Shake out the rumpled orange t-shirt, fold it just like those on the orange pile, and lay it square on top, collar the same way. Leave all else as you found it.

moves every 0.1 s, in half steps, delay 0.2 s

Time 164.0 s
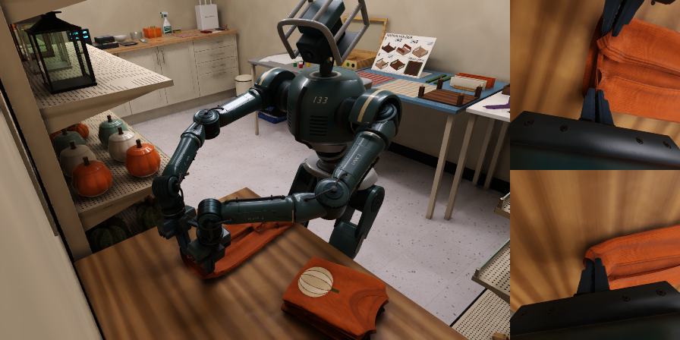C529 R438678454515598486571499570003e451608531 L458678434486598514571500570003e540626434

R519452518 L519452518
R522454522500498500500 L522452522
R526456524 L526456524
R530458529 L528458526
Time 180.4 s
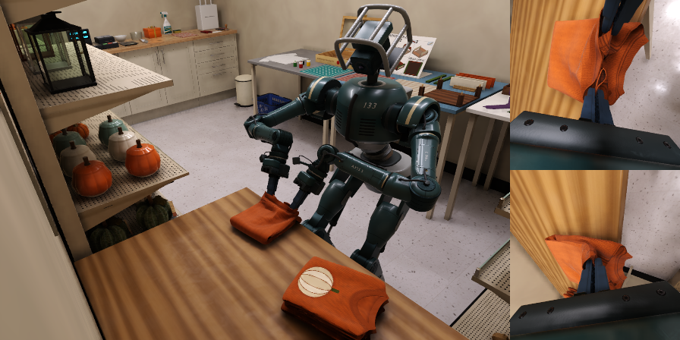C529 R502678514474579445558559557003e491651613 L521678494445579475558558557003e612649466

Re495520494 L500500500e492520497
R500500502e495520492 Le492520497
Re495522492 Le492522497
Re497522492 L500500500e492520499
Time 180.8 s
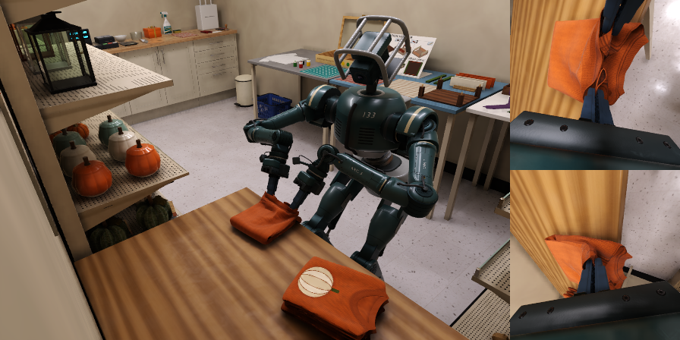C529 R502677514474579445558559556003e490656612 L521678494444579475558558557003e610654465

Re497516492 Le494516500
R500502500e499512494 Le494514500
Re499510494 L500502500e496510500
Le498510500
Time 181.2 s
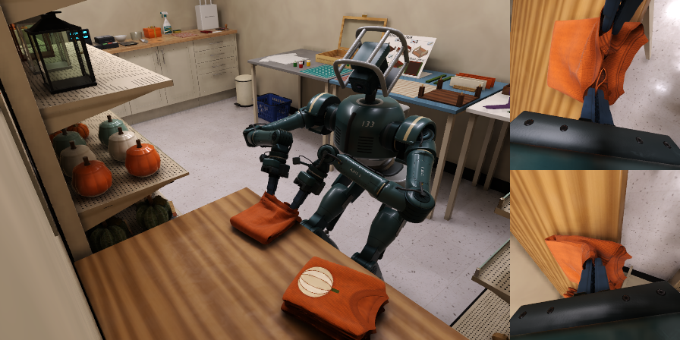C529 R502678514474579445558559556003e489659610 L521678494444579475558558557003e608658465

Re500508496 Le498508500
hold
R500502500
hold
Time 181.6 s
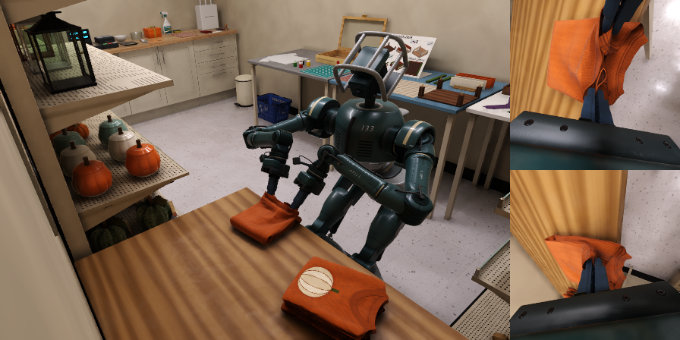C529 R502678514474579445558559556003e489661609 L521678494445579475558558557003e608659465

hold
hold
R500502500498500504500 L502502500498500502500
R502502502496500506500 L502502500496500506500
R502502504493500507500 L502502502491500507500
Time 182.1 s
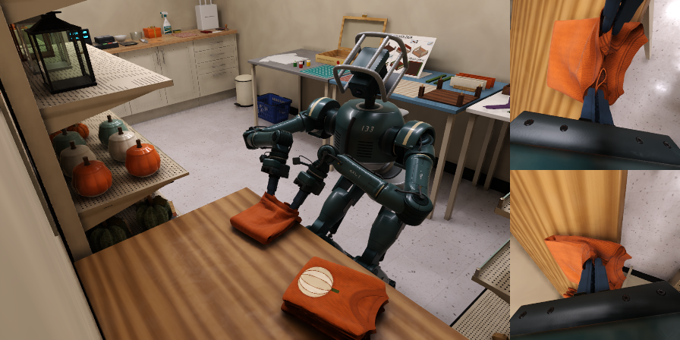C529 R502678514473579444558559556003e489661610 L521678494444579475558558557003e608659465

R502504504491500509500 L504504504489500509500
R504504504489500511500 L504504504489500511500
R504504504489500513500 L506504502489500513500
R504504504487500513500 L506504504487500513500
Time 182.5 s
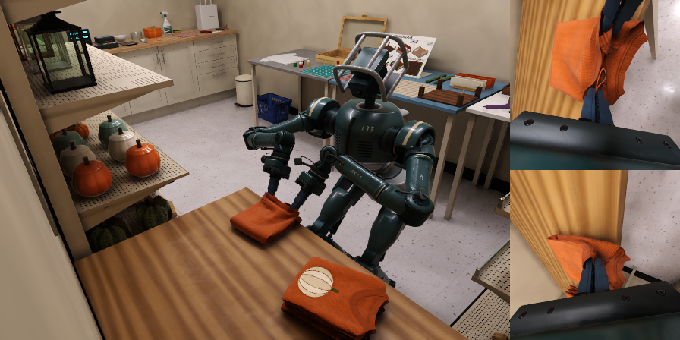C529 R502678515469574440554566553003e489663612 L522678495440574470554566553003e609661465

R506504504487500511500 L506502504487500513500
R506504504489500513500 L506504504487500513500
R506504504489500513500 L504504504487500513500
R504502504489500511500 L504504504489500511500
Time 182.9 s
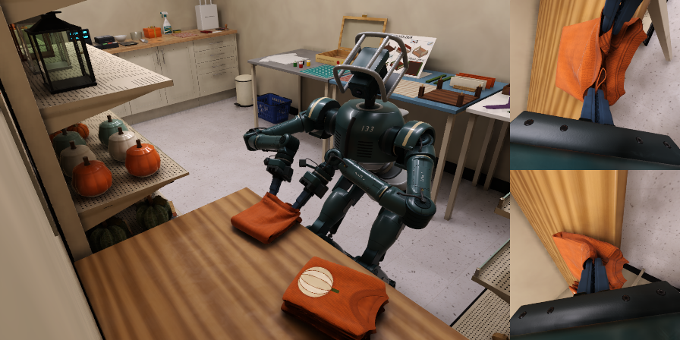C529 R503679516462564434547575546003e490666616 L523679496433564464547575546003e611663464

R504502504489500509500 L504502504491500509500
R504502504491500509500 L504502504491500507500
R502502504494500505510 L504500502494500505510
R502500502 L502498502498500504500
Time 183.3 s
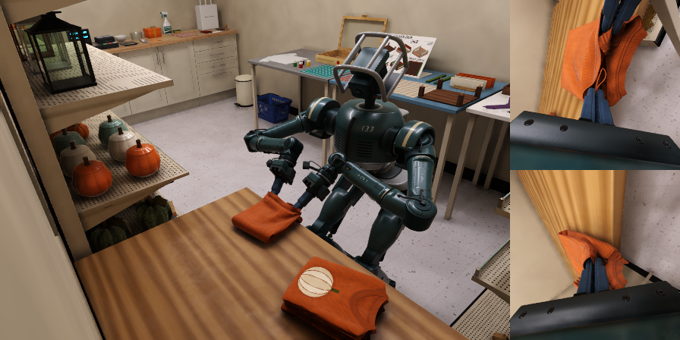C529 R504680517457556429540582540003e490669618 L524680497428556459541582540003e612665465

R500496500
L500498500
hold
hold
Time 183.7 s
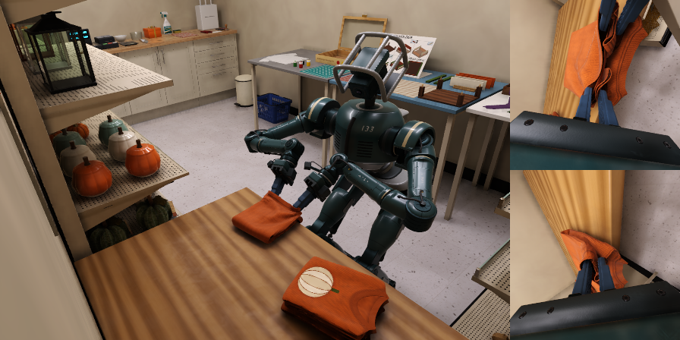C529 R504679517456553428539584538013e490669619 L524679497427553458539584538013e612665465

R502498500 L500498500
R504498502 L502498502
R506498504 L506498504
R507498509e498494502 L509498509
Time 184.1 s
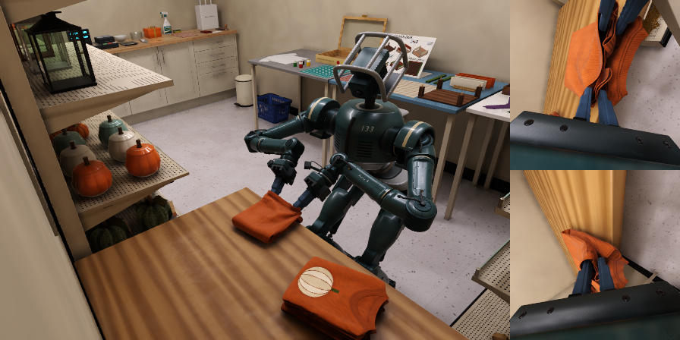C529 R505679517456553428539584538013e490669619 L524679497427553458539584538013e612665465

R511498513e498492504 L513498511
R513498515500500502500 L513498513
R513498515 L515498513
R515498513 L515498515
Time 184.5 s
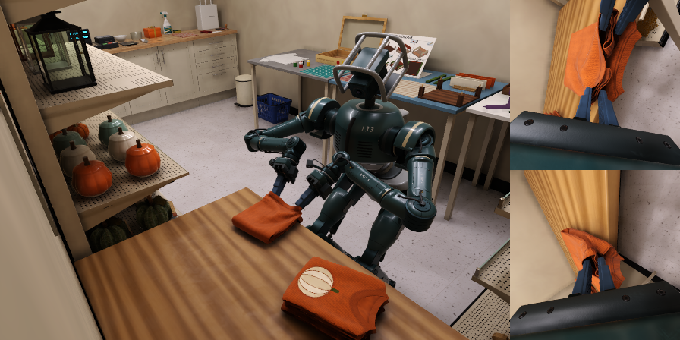C529 R507678520456553427538584538013e490668619 L527678500427553458539584538013e612665465

R515498513500500500503 L515498515
R517500515500500500503 L515500515
R515500515 L515502515500500500503
R513500513 L513500513
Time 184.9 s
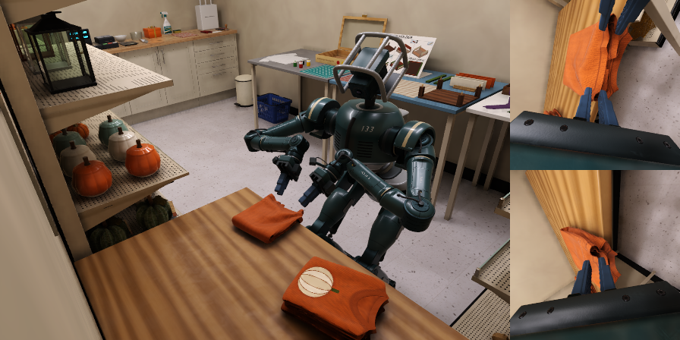C529 R511678524456553428538584538016e490669620 L531678503427553458539584538013e611665465

R511500513 L513500511
R509500511 L509500509
R507500507 L507500507
L504500504
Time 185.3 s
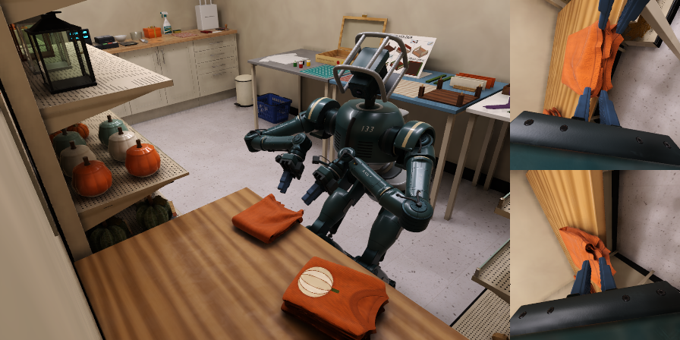C529 R513678526456553428538584538016e490669620 L533678506427553458539584538016e610666466

hold
hold
hold
R500502498500500500506 L498502498498500500507
R498504498500500500518 L498502498498500502523
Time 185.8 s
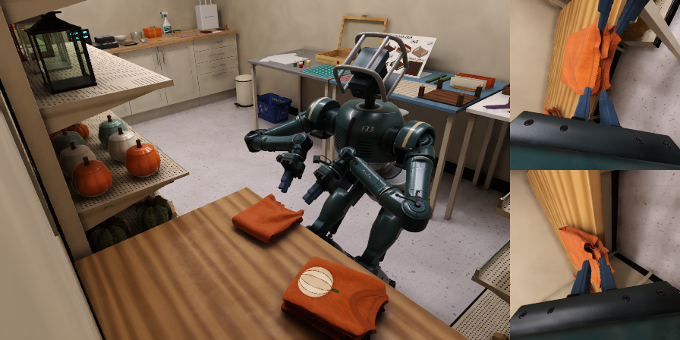C529 R514678526456553428538584538016e490669620 L533678506427553458539584538016e609666466

R496506498 L498504496496498504500
R496506498500500500522 L498508496496498506529
R494508496 L496510496496500506500
R494510496500500498520 L497510494494500505530
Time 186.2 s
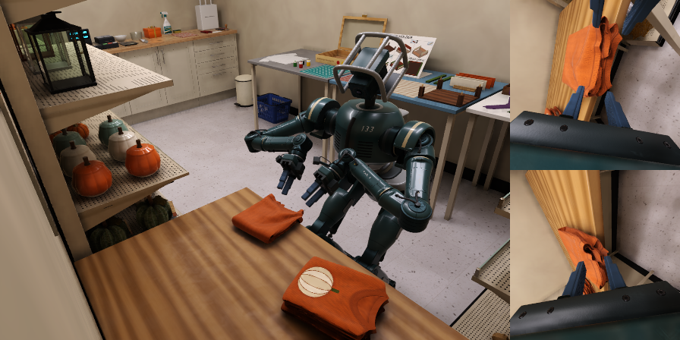C529 R513679526456553428538584538043e490670621 L533679506426550456536586536046e610667466

R494510498 L497510494493500507500
R494508498500500500518e500496502 L497508494493500507528
R494508496 L497508494494500505500
R496508496500500500509 L497508494494500505517
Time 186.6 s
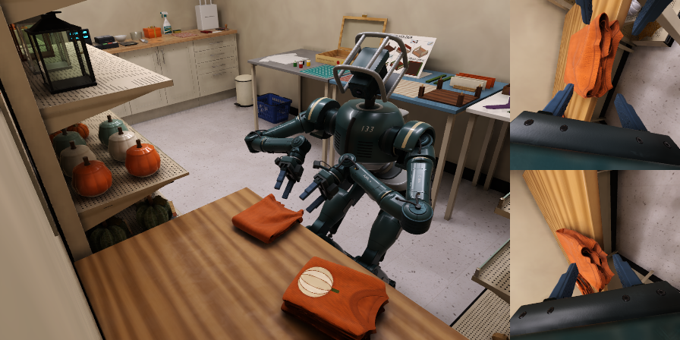C529 R512681525456553428539584538074e490670622 L532681504423543453532590531087e612668466

R498506498 L498506496e504498498
R496504498500500500510 L498506498498500504505e502496498
R491506491 L493508493496500506500
R485508487500500502511 L487512487494500505505
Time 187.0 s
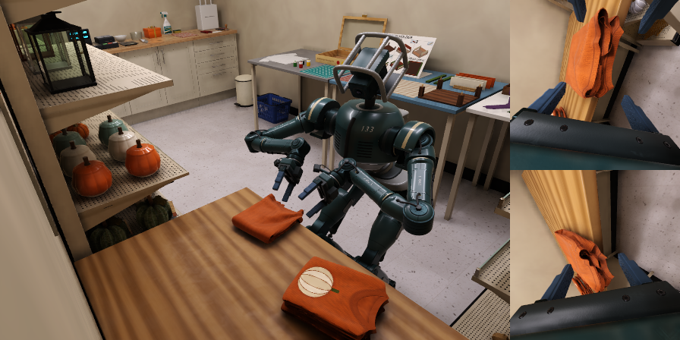C529 R510683524456553428539584538090e490671622 L531683503421539452528592528104e613669465

R485506485498500502500 L483514483491500507500
R485506485 L483514483491500507500
R485504485 L483508485
R487500487 L483502483500500502500
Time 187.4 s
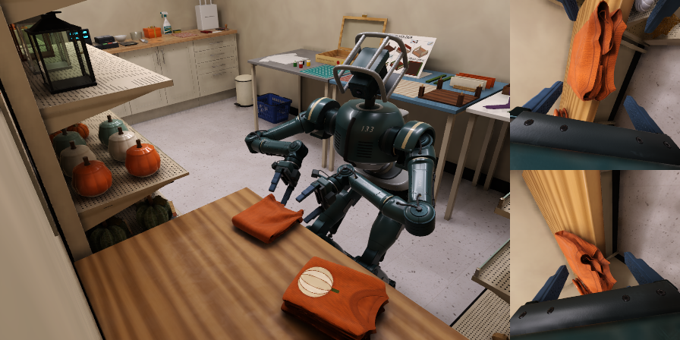C529 R507684521456552427538584537100e491672622 L528685500420533450524594523109e614670465

R487498487 L481498482
R487500487 L481498482
R487500487 L481498482
R489498489500500500495 L483498483500500500492
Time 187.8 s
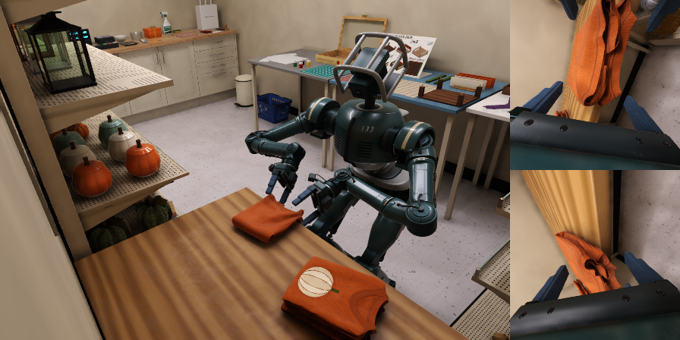C529 R505684518456552427538584538100e491672621 L524686496420532450523595523109e615669465

R493494493e496490498 L491494489
R498490498500500500494 L496488498500500498489
R500490502 L500484502
R500488502500500500495 L500484502502500500492
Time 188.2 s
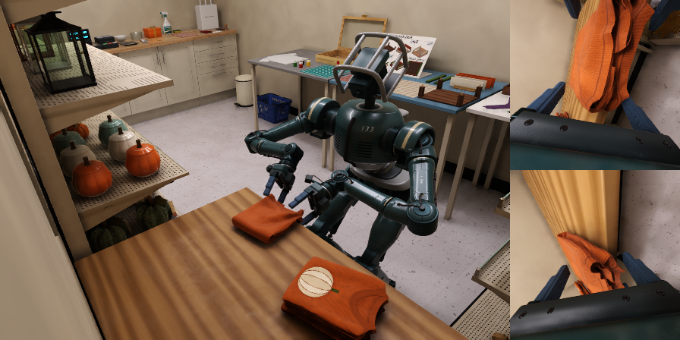C529 R503683516456552427538584538090e490670620 L522684494420533450524594523093e615668465

R500488500 L500484500502500500500
R502488500500500500493 L502484500500500498491
R502490502 L502488500
R504492502500500500494 L502490502500500500491
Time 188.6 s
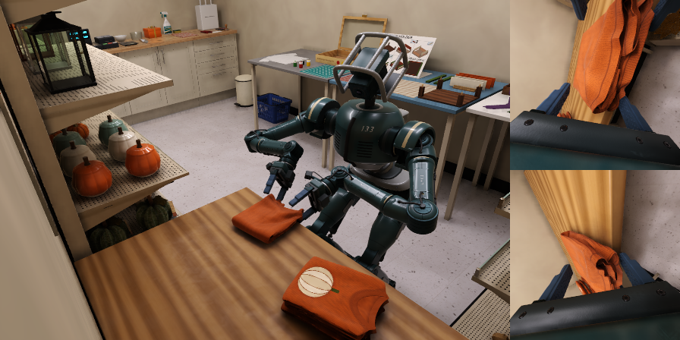C529 R503680517456552427538584537078e490669619 L522680494420533450525594523076e614666464

R504494502 L502492502
R502494502500500500493 L502490502500500500492
R502492502 L502490502
R502492502 L502492502
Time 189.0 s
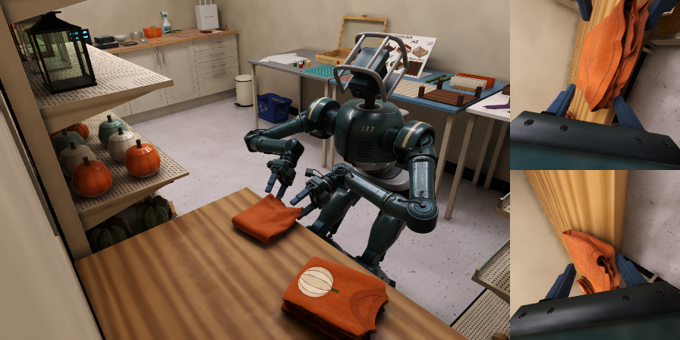C529 R504679517456552427538584538065e490668619 L522679494420533450525594524060e614665464

R502496502
hold
hold
hold
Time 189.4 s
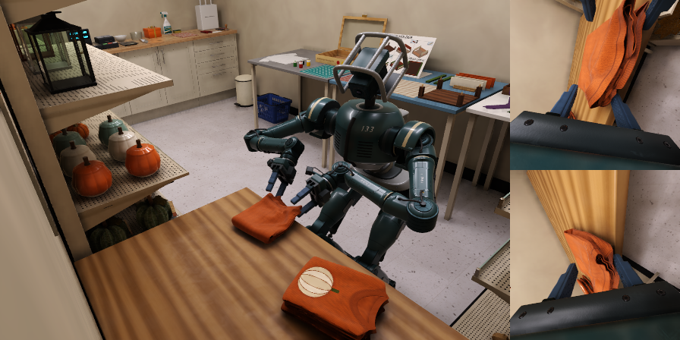C529 R504678518456552427538584538065e490668619 L523677494420533450525594524060e614665464

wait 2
R498502498500500502494 L500504500500500500493
R496506496498500502487 L500506500502500500487
R496508496498500502500 L498508500
R496506496498500502492 L498508500500500502493e500498500
R496506496 L498508500
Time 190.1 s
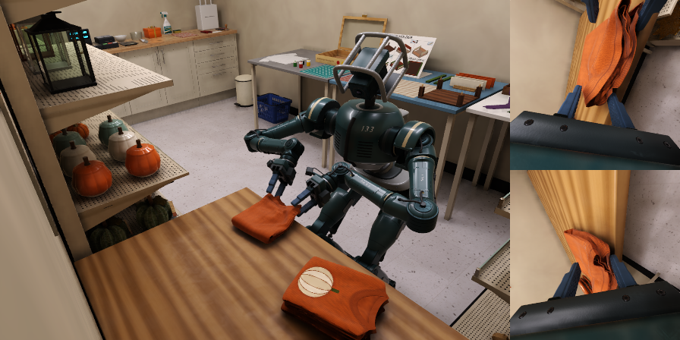C529 R503679517455551427537585537052e490669619 L523679494420534450525594524047e614666464

R496506496500500502493 L498506498500500500495
R496506496 L498508498
R496506498498500502494 L498506498500500500496
R496506498 L498506498
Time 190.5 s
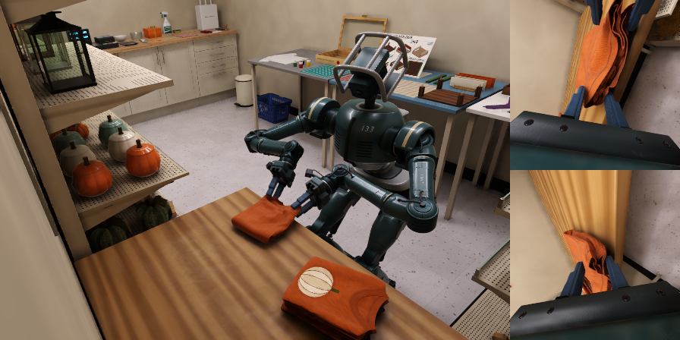C529 R502680516454550426536586536034e490670619 L522680494420533450524594524031e614666464

R498506498498500500494 L498506498500500500495
R498506496 L498504498
R496506498500500502500 L498504500
R498504498
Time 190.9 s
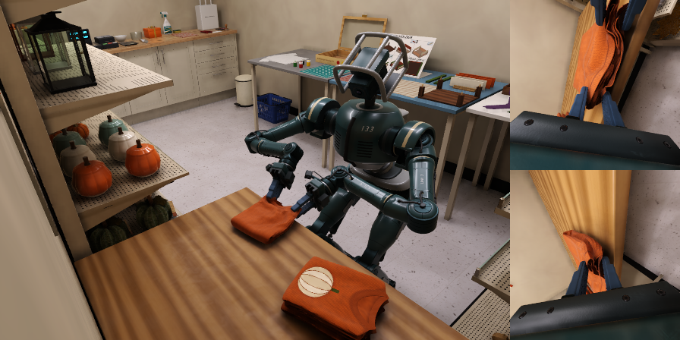C529 R502682515454549426536587535026e491671620 L522682494420533450524594524026e614666464

L500500500
hold
hold
hold
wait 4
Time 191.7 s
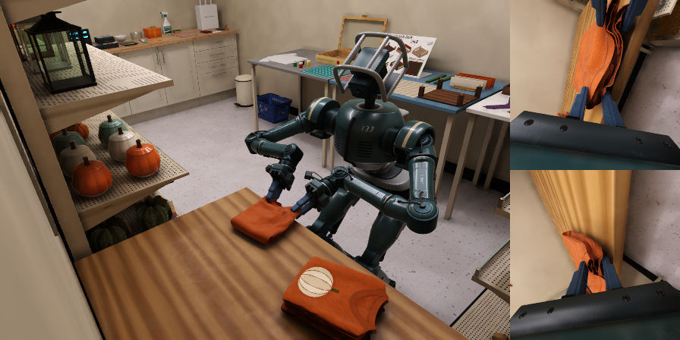C529 R502682515454549426535587535026e491671620 L522682494420533450524594524026e614666464

hold
hold
hold
hold
R500500500500500500492 L500500500500500500492
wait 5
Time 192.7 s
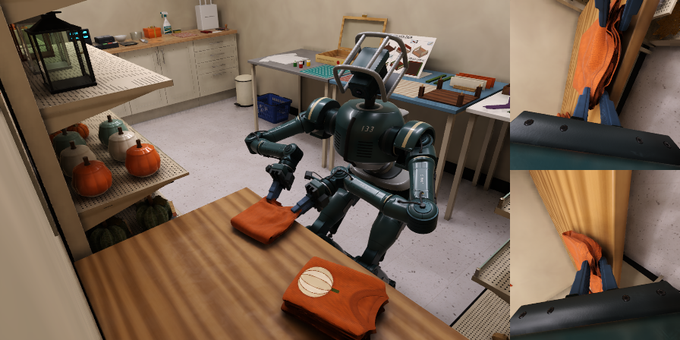C529 R502682515454549426535587535018e491671620 L522682494420533450524594524018e614666464

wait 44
R500500500500500500492 L500500500500500500492
hold
R500500500500500500492 L500500500500500500492
L500500500500500500497
R500500500500500500497
hold
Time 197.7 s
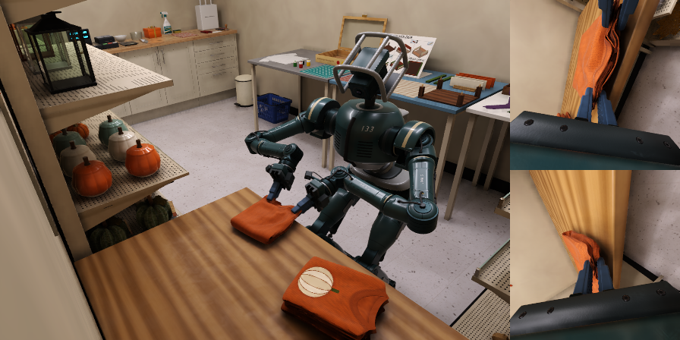C529 R502682515454549426535587535008e491671620 L522682494420533450524594524008e614666464

R500500500500500500493 L500500500500500500492
hold
hold
hold
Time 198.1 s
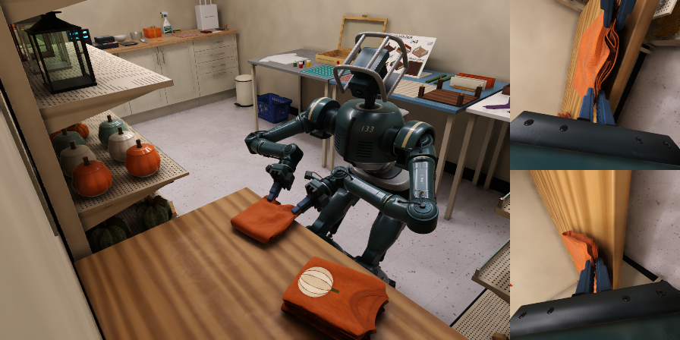C529 R502682515454549426535587535006e491671620 L522682494420533450524594524006e614666464

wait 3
R498496500e498490502 L500496500
R498488500e498482502 L500488500e500486500
R500478500e498476502 L500478500e500478500
R500472500e500470500 L500470500e500470500
R500464500e500464500 L500464500e500464500
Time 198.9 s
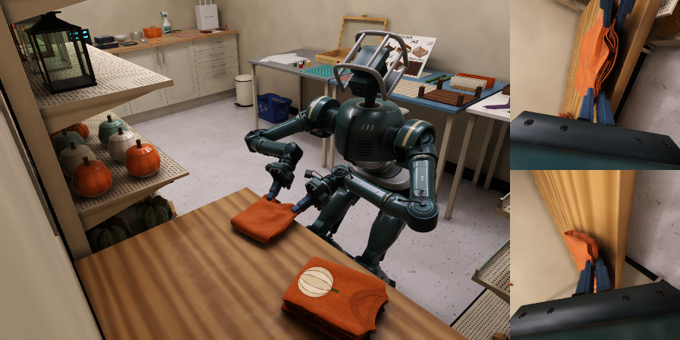C529 R502679515454549426535587535006e490668620 L522679494420533450524594524006e614664464

R500458500e500458500 L500458500e500458500
R500450500e498454500 L500450500e498454500
R502450500e498454500 L500448500e498454500
R502454500e500456500 L500454500e500456500
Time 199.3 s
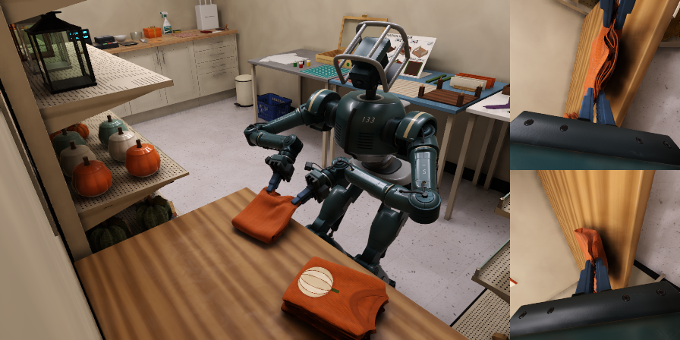C529 R502668515454549426535587535006e490658620 L522668494420533450524594524006e614654464

R500454500e500456500 L500456500e500456500
R500454500e500456500 L500456500e500456500
R500456500e500458500 L500456500e500458500
R500456500e500458500 L500456500e500458500
